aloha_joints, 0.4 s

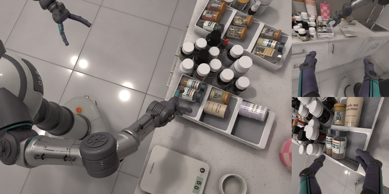R joints 116 34 28 77 -73 -15 159, 512 -244 115, 65 12 -75, -37 -81 -45, 56, tips 0 -34 96, 8 34 97, -8 34 97. L joints 142 71 32 135 -28 -17 34, 286 98 216, 29 -86 -42, -92 -37 10, 83, tips 0 50 96, 8 -49 97, -8 -49 97. Torso joints 408. Camera 305 -364 981, 11 21 -97, 90 -45 0
[2.474, 1.238, 0.553, 2.362, -0.494, -0.293, 0.596, 1.00, 0.000, 0.050, 0.096, 0.008, -0.049, 0.097, -0.008, -0.049, 0.097, 2.024, 0.590, 0.494, 1.349, -1.268, -0.256, 2.783, 0.68, 0.000, -0.034, 0.096, 0.008, 0.034, 0.097, -0.008, 0.034, 0.097, 0.408]

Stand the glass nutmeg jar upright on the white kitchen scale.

[2.477, 1.239, 0.551, 2.362, -0.494, -0.294, 0.598, 1.00, 0.000, 0.050, 0.096, 0.008, -0.049, 0.097, -0.008, -0.049, 0.097, 1.923, 0.539, 0.538, 1.202, -1.093, -0.267, 2.774, 0.68, 0.000, -0.034, 0.096, 0.008, 0.034, 0.097, -0.008, 0.034, 0.097, 0.408]
